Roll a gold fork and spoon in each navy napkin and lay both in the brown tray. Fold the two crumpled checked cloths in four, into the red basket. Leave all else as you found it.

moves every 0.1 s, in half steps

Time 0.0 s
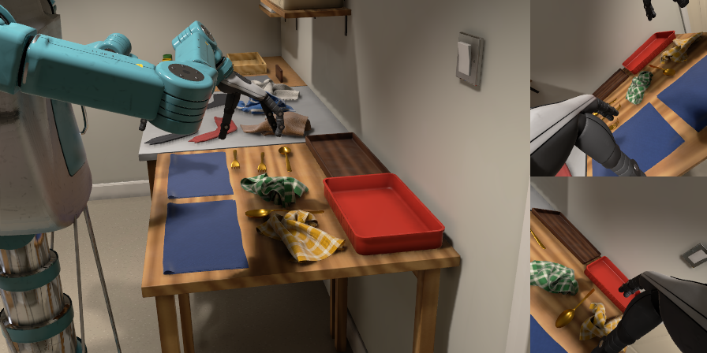C521 R487591557500600500598500520096t515488623i521606624m504606625e464552479 L430604621500600500402500480096t515512623i521394624m504394625e336570630

hold
B500504500
B500514500
B500527500
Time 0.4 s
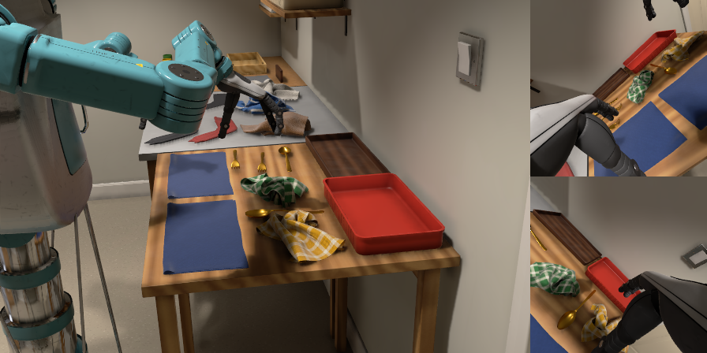C521 R487591560500600500598500520096t515488623i521606624m504606625e463552481 L430604625500600500402500480096t515512623i521394624m504394625e336570633

B500540500
B500550500
B500557500
B500559500
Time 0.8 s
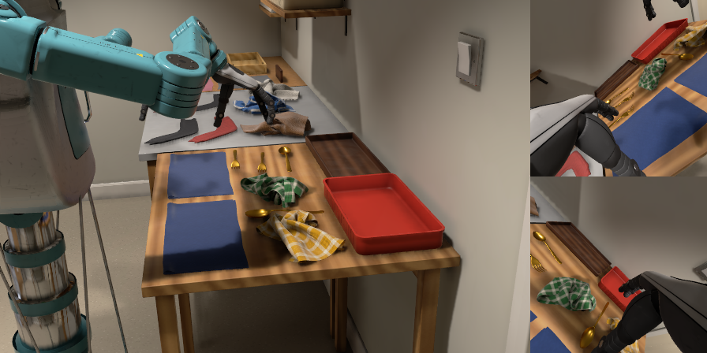C521 R482591583500600500598500520096t515488623i521606624m504606625e459552502 L425604648500600500402500480096t515512623i521394624m504394625e332570654

B500558500
B500554501
B500547501
B500537500
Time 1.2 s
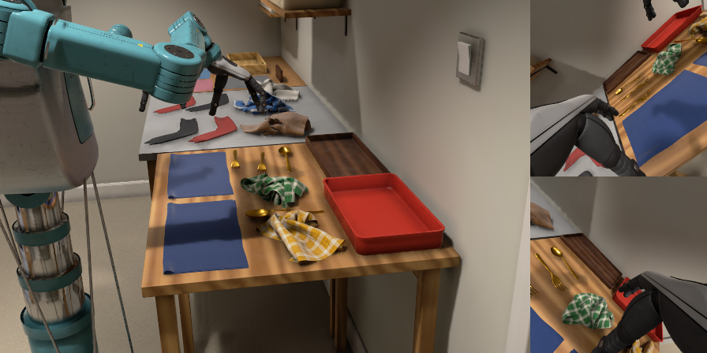C521 R477591607500600500598500520096t515488623i521606624m504606625e454552526 L420604671500600500402500480096t515512623i521394624m504394625e327570677

B500525500
B500512500
hold
hold
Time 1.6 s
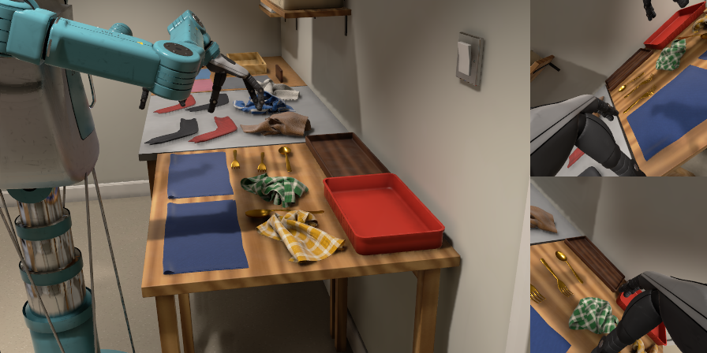C521 R476591611500600500598500520096t515488623i521606624m504606625e453552533 L419604675500600500402500480096t515512623i521394624m504394625e325570684

hold
hold
hold
hold
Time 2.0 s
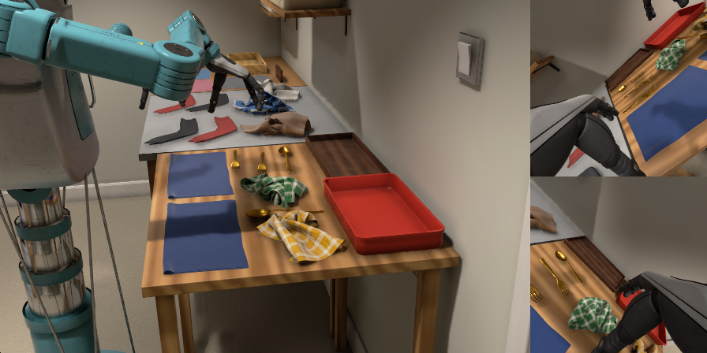C521 R476591611500600500598500520096t515488623i521606624m504606625e453552533 L419604675500600500402500480096t515512623i521394624m504394625e325570684

hold
R500502500 L500502500
R500512500e492536504 L500512500e501516496
R500530500e485574508 L500528500e502536491
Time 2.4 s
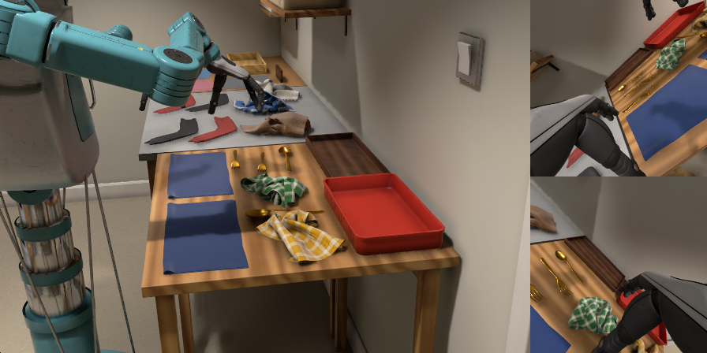C521 R476593611500600500598500520096t515488623i521606624m504606625e452555533 L419606675500600500402500480096t515512623i521394624m504394625e325571684

R500546500e483594512 L500544500e502550488
R502552501500500500500e481596513 L503554503499500502500e503558484
R500554500e481588513 L503558503e505554488
R500548500e485578511 L502554501500500503500e505546497
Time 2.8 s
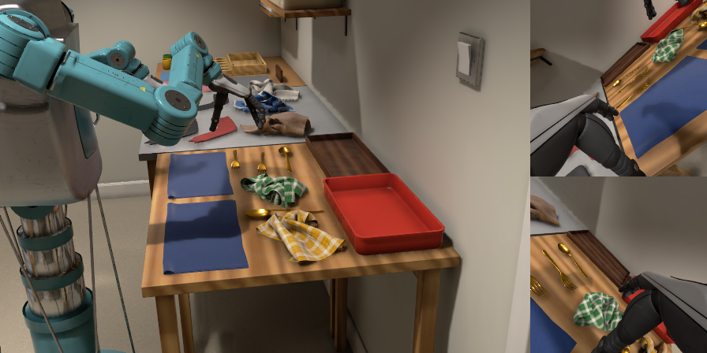C521 R477604611499600500598501520096t515488623i521606624m504606625e448575535 L419618676499600499402499480096t515512623i521394624m504394625e326583681

R500544500e487574513 L500552500499500504500e506542499
R500542500e484574513 L503552500499500504500e507540501
R499538502e482572516 L503548500e506538502
R499528502e483568520 L500536500500500503500e506536505
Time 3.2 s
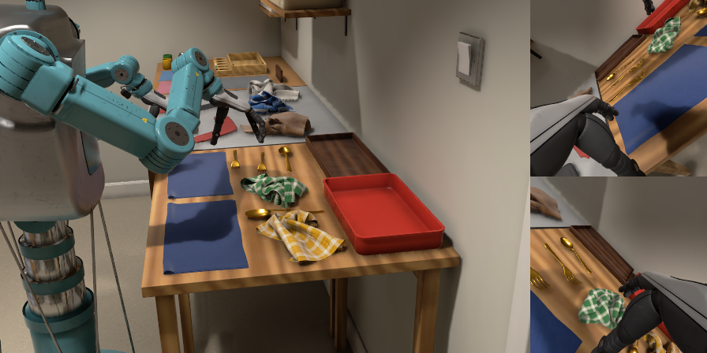C521 R477613611499600500598501520096t515488623i521606624m504606625e445591538 L420628676496600499402496480096t515512623i521394624m504394625e327591681

Re482550519 L500516500e505522504
R500500500
hold
R498502499
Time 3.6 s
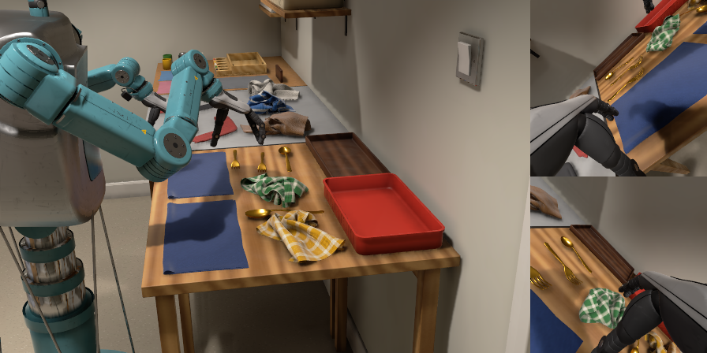C521 R476613611500600500598500520096t515488623i521606624m504606625e443597541 L420629675496600499402496480096t515512623i521394624m504394625e328594682

hold
E499500
E484498
E456495
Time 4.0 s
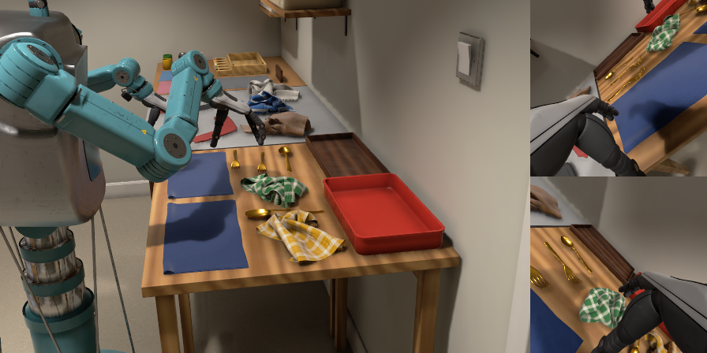C521 R476613611500600500598500520096t515488623i521606624m504606625e443597541 L420629676496600499402495480096t515512623i521394624m504394625e328594682

E426491
E408489
E411489
E435492
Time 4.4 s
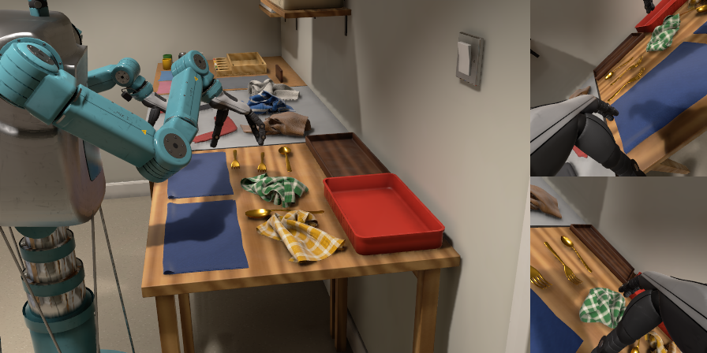C521 R476613611500600500598500520096t515488623i521606624m504606625e443597541 L420629676496600499402495480096t515512623i521394624m504394625e328594682

hold
hold
hold
hold
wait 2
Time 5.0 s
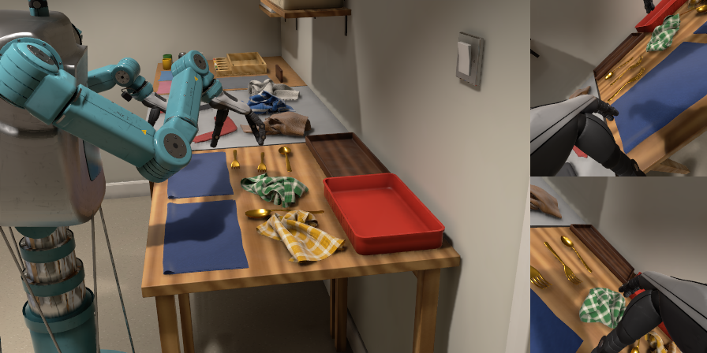C521 R476613611500600500598500520096t515488623i521606624m504606625e443597541 L420629676496600499402495480096t515512623i521394624m504394625e328594682

R502500498500498500500 L502500500
R511500486500486500500t500506501i500494501m500494500e514498472 L516498499500502500500t500494501i500506501m500506500
R522502474500474498500t500511501i500489501m500488500e527494446 L531496496500502498500t500489501i500511501m500512500
R527504467500468500500t500511501i500488501m500488500e527494436 L540494496500502498500t500489501i500512501m500512500
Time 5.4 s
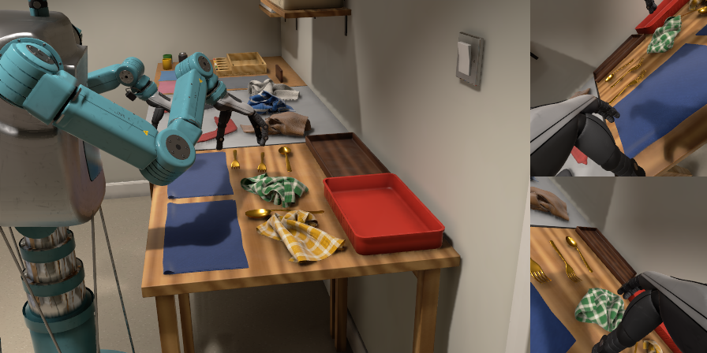C521 R480613607501600500595499532087t515496624i521597626m504598625e446596535 L424629675496600499402496481087t515504624i521403626m504402625e331595684

R527504467500466500500t500512500i500488500m500488500 L540494496500504498500t500488500i500512500m500512500
R527502469500466500500t500512500i500489500m500488500 L540494496t500488500i500511500m500512500
R525502466500466500500t500512500i500489500m500488500 L540494496500502498500t500488500i500511500m500512500
R527504467500466500500t500513500i500489500m500488500 L540492496500504498500t500487500i500511500m500512500
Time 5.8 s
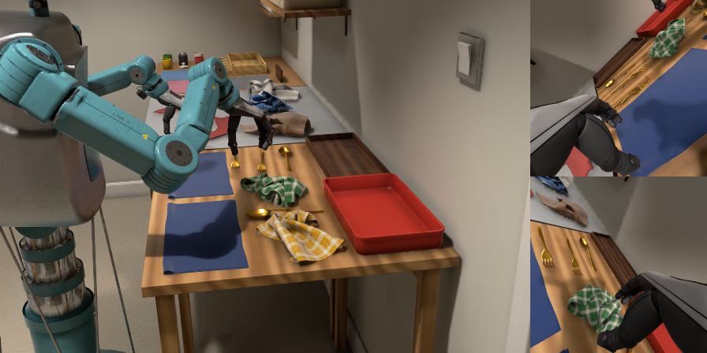C521 R485614600501600500583500555060t515509624i521584626m504584625e449596523 L433627674497600500401497483059t515491624i521416626m504416625e341596688

R527504467500468502500t500512500i500488500m500488500 L540494496t500488500i500512500m500512500
R527504467500468502500t500510500i500488500m500488500e502498460 L539494498500502498500t500490500i500512500m500512500
R527504467502466500500t500509500i500495500m500495500e499498463 L540494496501502496500t500491500i500505500m500505500
R525506468502466500500t500502500i500495500m500495500 L540494496499504496500t500498500i500505500m500505500
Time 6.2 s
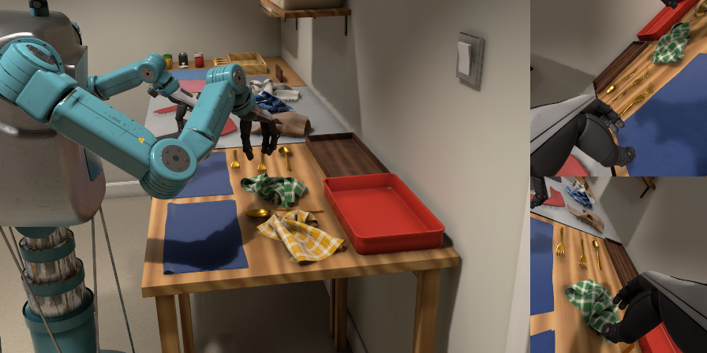C521 R491615593500600500567500574036t515521624i521572626m504573625e450595514 L442626673499600500401499485036t515479624i521428626m504428625e350597691

R523508470500468500500t500503500m500497500 L540494496t500497500m500503500
R520512471500468500500m500499500 L540498496500502498500m500501500
R520514473500466500500t501511498i500492498m500496499 L540502496500502498500t501489498i500508498m500504499
R518516473500466500500t500501500i500498500m500499500 L538506496500504500500t500499500i500502500m500501500
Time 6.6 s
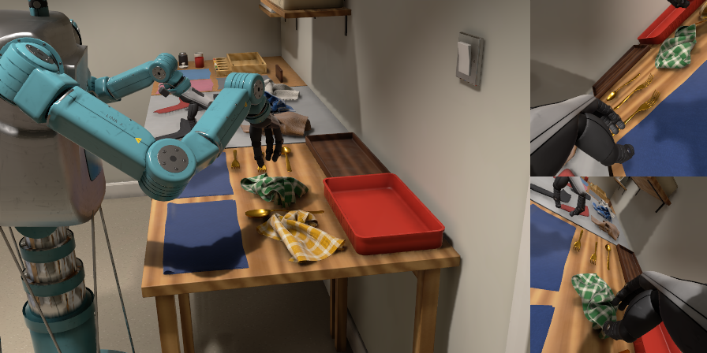C521 R495617587500600500546500589026t516527624i521566625m504569625e451593507 L450626673500600500401500487026t516473624i521434625m504431625e359599691

R518516473500468500500t499500500i500501500 L538508496t499500500i500499500
R518516473500468500500t499497501 L540510496500502500500t499503501
R518516473500466500500 L540510496500502498500
R518516473500466500500 L540510496500502498500
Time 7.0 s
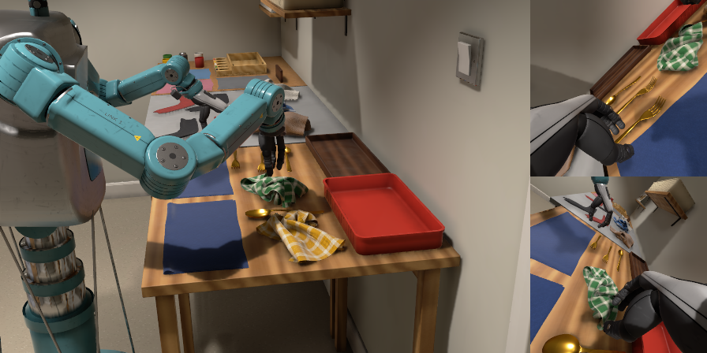C521 R499621581500600500523500597030t515525625i521569625m504569625e452591504 L459628672500600500401500489029t515475625i521431625m504431625e367601689

R518516473500466500500 L538510496500502500500
R518516473500466500500 L537510497500504500500
R517518475500468500500 L537512497
R513528476500472498500 L537514497
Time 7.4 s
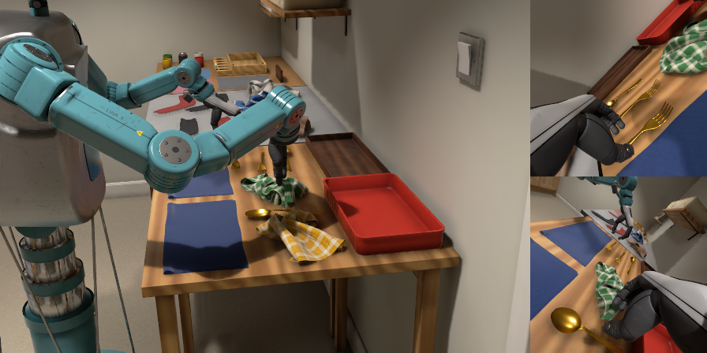C521 R503625576500600501499499600030t515525625i521569625m504569625e453588505 L467631671500600500400500491029t515475625i521431625m504431625e375602687

R510540480500476498500 L533516497500502500500
R506554483498480500500 L519524498
R503556486498484500500 L506532499
R500538490500490500500 L498524500
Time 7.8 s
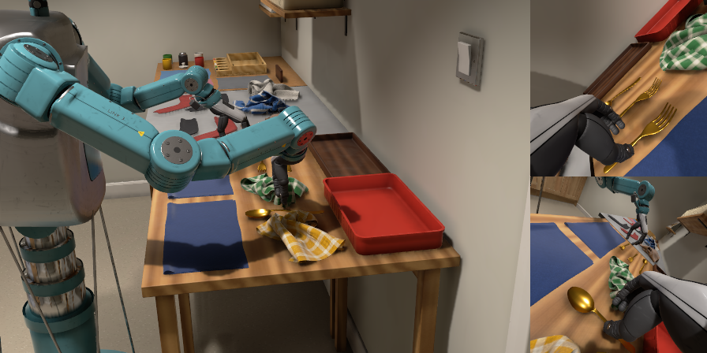C521 R504636572500600500485500599030t515525625i521569625m504569625e453589508 L470636671499600500400499492029t515475625i521431625m504431625e378604685

R501514496 L498508500
hold
hold
R500510502 L500512500
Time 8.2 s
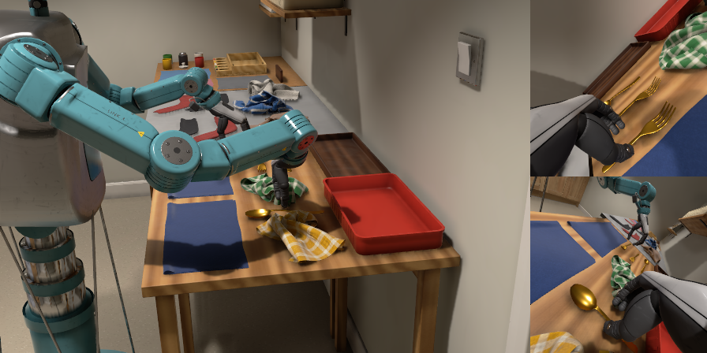C521 R504636572500600501484499599030t515525625i521569625m504569625e453589508 L470636671500600500400500492029t515475625i521431625m504431625e377604684

R500520500498500500500 L500526500
R500526500 L498532500500500498500
R500524500 L498528500
R498516500 L500516500
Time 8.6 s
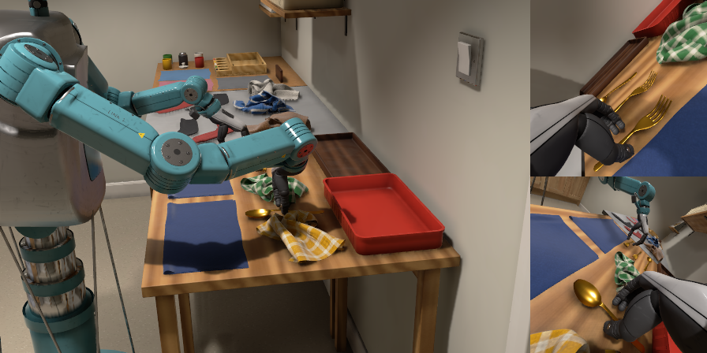C521 R504642572500600500484500599030t515525625i521569625m504569625e453590510 L470643671500600500400500492029t515475625i521431625m504431625e376606683

R500506500
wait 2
L500500500
R500500500 L500502500
R500502500 L500504500
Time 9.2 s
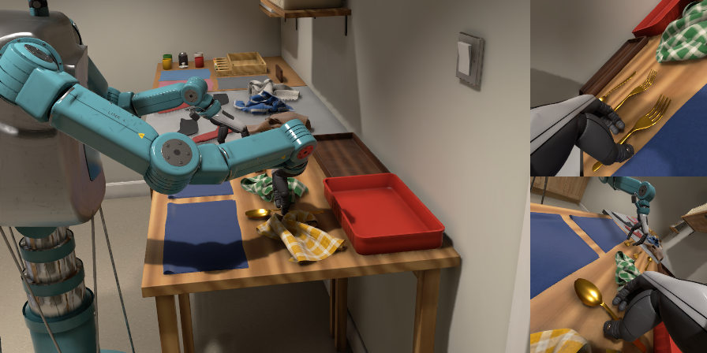C521 R504642572500600500484500599030t515525625i521569625m504569625e452590510 L470643671501600500400501492029t515475625i521431625m504431625e375606683

R500504500 L500504500
R500504500 L500504500
R500504500 L498504500
R500504500 L498504500
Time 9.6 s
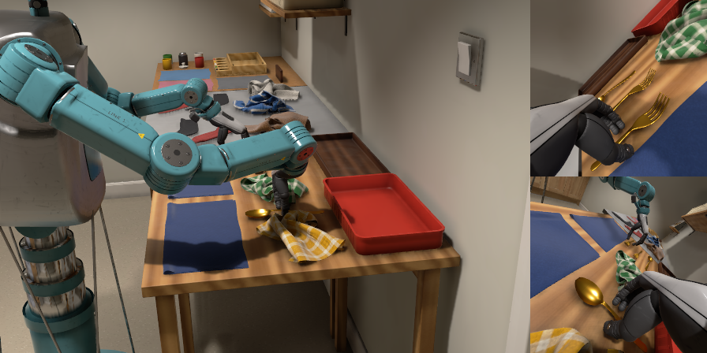C521 R504643572500600500484500599030t515525625i521569625m504569625e452591510 L470644670501600500400501492029t515475625i521431625m504431625e375606683

R500504500 L500504500
L500504500
R500504500 L500504498
L500506500
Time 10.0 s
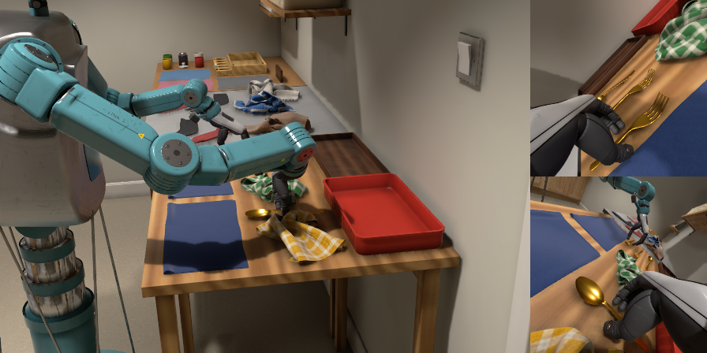C521 R504644572500600500484500599030t515525625i521569625m504569625e452591510 L470644670501600500400501492030t514476625i521431625m504431625e375607682

R500504500 L500508500
R500500500 L500500500t501500500
hold
hold
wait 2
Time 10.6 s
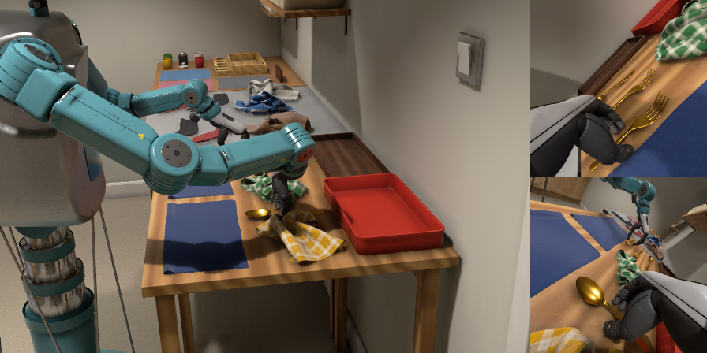C521 R504644572500600500484500599030t515525625i521569625m504569625e452591510 L470644670500600500400500492030t515476625i521431625m504431625e375607682

hold
R500502498t500506500i500495500m500495500 Lt500494500i500505500m500505500
L500500500500498502500
R500502500500502500500t500506500i500495500m500495500 Li500505500m500505500
Rt500505500i500495500m500495500 L502500500t500495500i500505500m500505500
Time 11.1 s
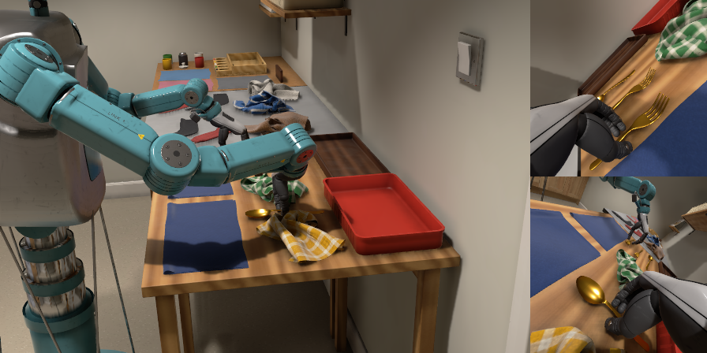C521 R504644572500600500485500599019t515530625i521564625m504564625e452591510 L470644670499600500400499491019t515470625i521436625m504436625e376607682

Rt500505500i500495500m500495500 Lt500496500i500505500m500505500
Rt500505500i500495500m500495500 Lt500495500i500505500m500505500
Rt500505500i500495500m500495500 Lt500495500i500505500m500505500
Rt500505500i500495500m500495500 Lt500495500i500505500m500505500
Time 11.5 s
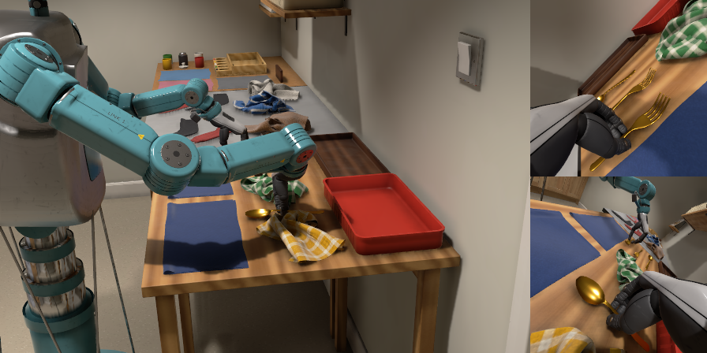C521 R504644572500600500485500599007t515536625i521558626m504558626e452591510 L470644670500600500400500491008t515465625i521442626m504442626e376607682

Rt500505500i500494500m500495500 Lt500495500i500506500m500505500
Rt500505500i500494500m500494500 Lt500499500i500506500m500501500
Rt500501499m500499499 Lt500498499i500502499m500501499
Rt500508497i500496498m500498498 Lt501491497i500505498m500503498
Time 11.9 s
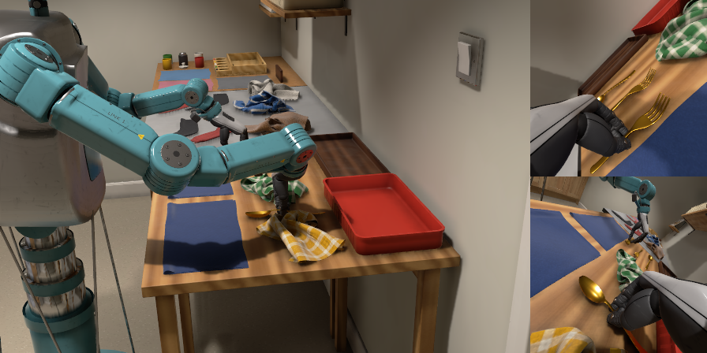C521 R504644572500600500485500599001t515538625i521554626m504554626e452591510 L470644670500600500400500491005t515464625i521445626m504444626e376607682

Rt501515494i499492496m500497497 Lt502483494i499508496m500505497
Rt502519492i499490494m500495497 Lt502479492i499511495m500507497
Rt502515494i499491496 Lt502481493
hold
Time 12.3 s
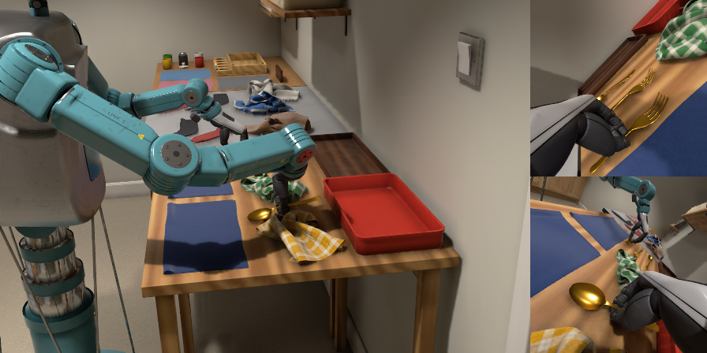C521 R504644572500600500485500599000t514545622i521552624m504552623e452591510 L470644670500600500400500491002t515462624i521445625m504444625e376607682

hold
R500492500 L500490500
R500482500 L500482500
R500478500 L500478502
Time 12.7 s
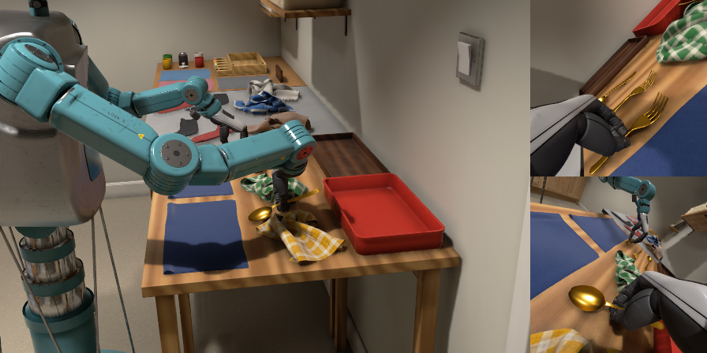C521 R504641572500600500485500599000t514546622i521553625m504552623e452591510 L470642670500600500400500491002t515462624i521445625m504445625e376606683

R500478500 L500478502
R500478500 L500476500
R500478500t502507497i499494497m500499500 L500476500
R500480500t502502500i500497499m500500501 L500478500
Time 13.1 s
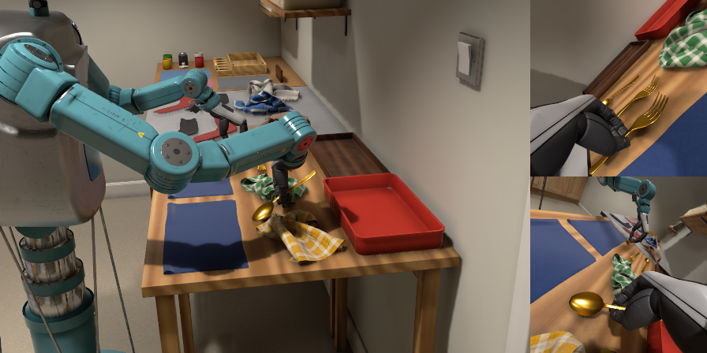C521 R504637572500600500485500599000t514545622i521553625m504552624e453590508 L470637671500600500400500491002t515462624i521445625m504445625e377605684

R500480500 L500478500
R500480500i500496499 L500478500
R500480500t501504499 L500480500
R500486500i499495498m500499499 L500488500
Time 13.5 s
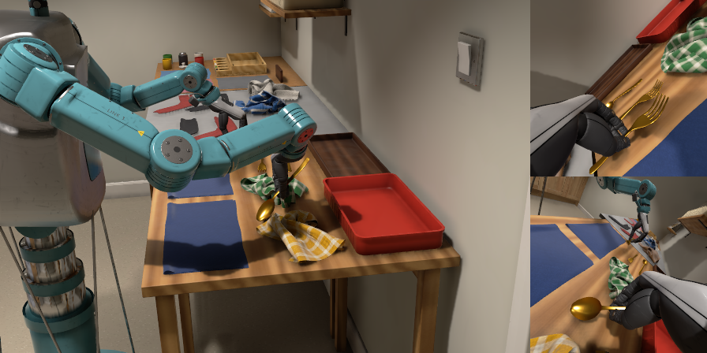C521 R504633572500600500485500599000t515544623i521553625m504552625e454588508 L470633671500600500400500491002t515462624i521445625m504445625e378604685

Rt501505498
hold
hold
R498508500
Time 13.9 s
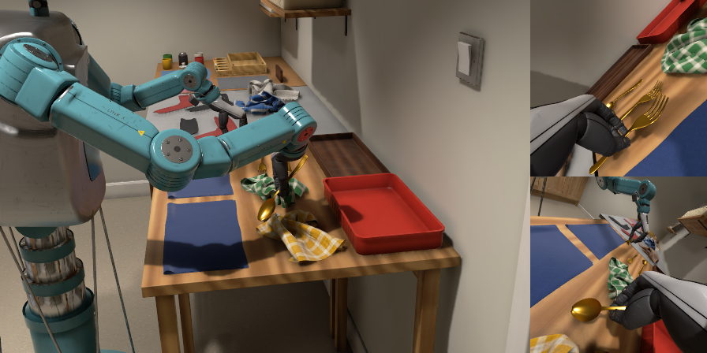C521 R504633572500600500485500599000t515544623i521553625m504552624e454588508 L470632671500600500400500491002t515462624i521445625m504445625e378604685

R496514499
R496518497
R496518497
R494518499
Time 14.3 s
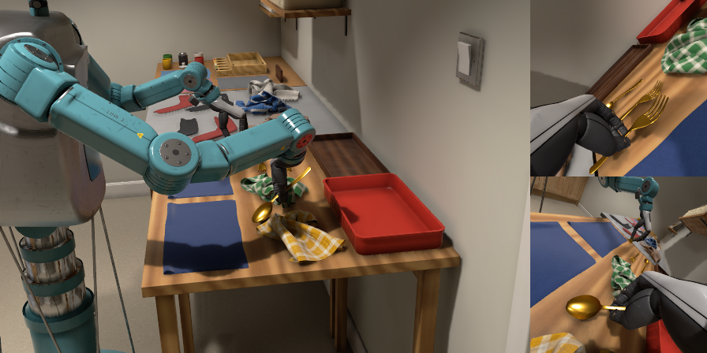C521 R503636571500600500485500599000t514544623i521553625m504552624e453590507 L470633671500600500400500491002t515462624i521445625m504445625e378604685

R494518499
R496516497
R496516497
R494518499 L500498500
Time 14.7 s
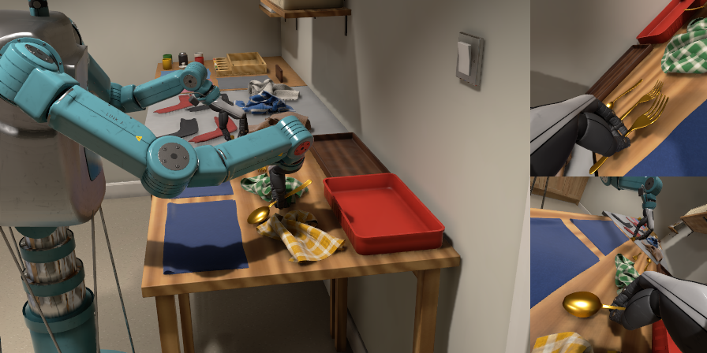C521 R502640571500600500485500599000t514544623i521553625m504552624e452591507 L470633671500600500400500491002t515462624i521445625m504445625e378604685

R494518499
R496518497
R496516499 L500500500
hold
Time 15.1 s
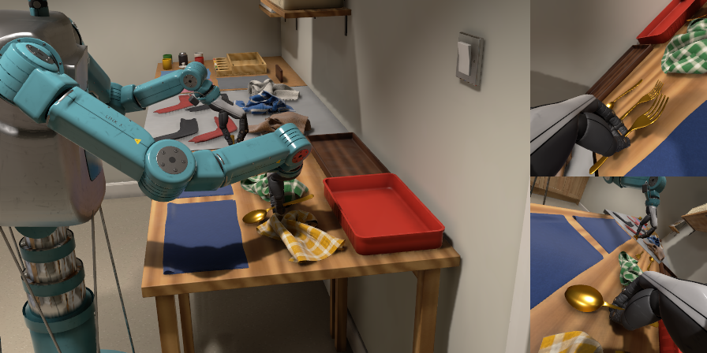C521 R501644571500600500485500599000t514544623i521553625m504552624e450593507 L470632671500600500400500491002t515462624i521445625m504445625e378604685

R500502500
hold
R500500500 Lt501482493i499512495
hold
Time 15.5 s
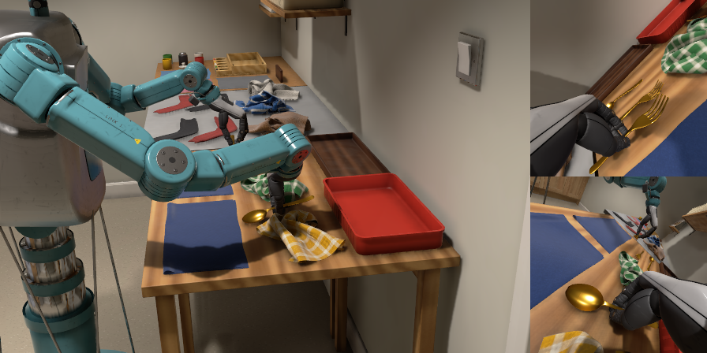C521 R501644571500600500485500599000t514544623i521553625m504552624e450593507 L470632671500600500400500491002t515462624i521445625m504445625e378604685

R498498500t501499500i500500499m500503501
R498496500t501488501i500509501m500509501
Rt501481501i500516501m500515501
Rt501482501m500514501
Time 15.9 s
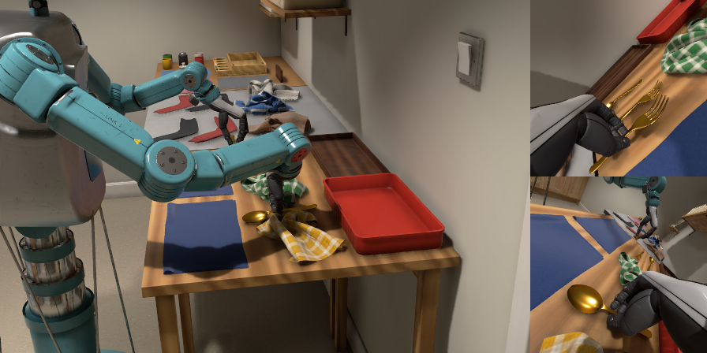C521 R501643571500600500485500599016t515532624i521563626m504563625e450593507 L470632671500600500400500491002t515462624i521445625m504445625e378604685

Ri500509500
hold
hold
hold
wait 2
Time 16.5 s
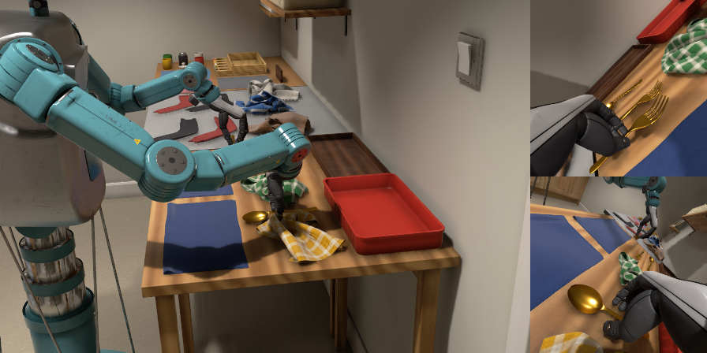C521 R501643571500600500485500599030t515524624i521569625m504569626e450593507 L470632671500600500400500491002t515462624i521445625m504445625e378604685

hold
R502498500500488500500
R504498499500476500500
R506496501500472500500
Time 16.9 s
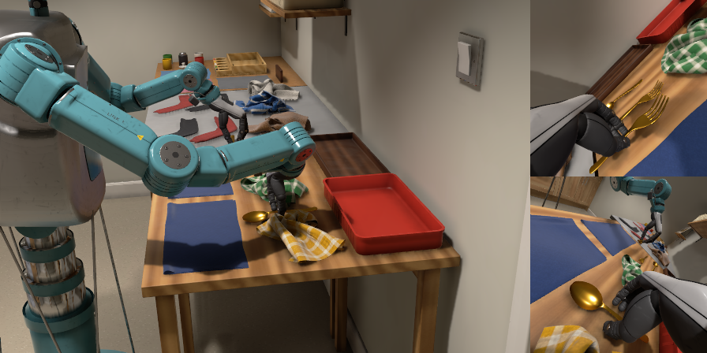C521 R502643571500600500474500597030t515524624i521569625m504569626e452591509 L470632671500600500400500491002t515462624i521445625m504445625e378604685

R504498501500474500500
R502498500500484500500
hold
hold
R502500500500500500500t500503500i500497500m500496500
